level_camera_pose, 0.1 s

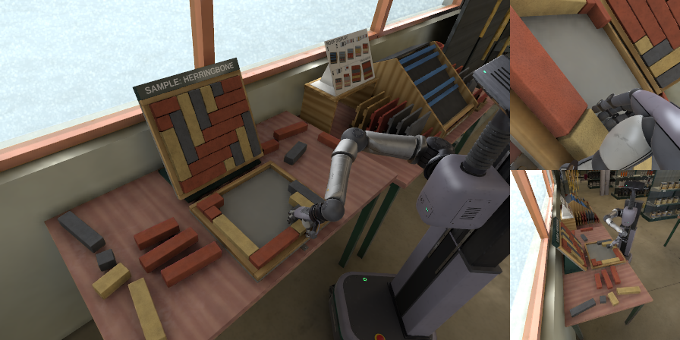R 207 874 684, 3 100 3, -69 0 72, 70, tips 13 -2 104, 18 82 106, 4 80 106, -11 80 103. Base. Camera 1720, 4 66 75, 100 -6 0
R552719421503600503431500572070t500500500i500500500m500500500r500500500 B500500500

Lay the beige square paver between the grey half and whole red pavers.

R552713421503600503431500572078t500494500m500502500r500504499
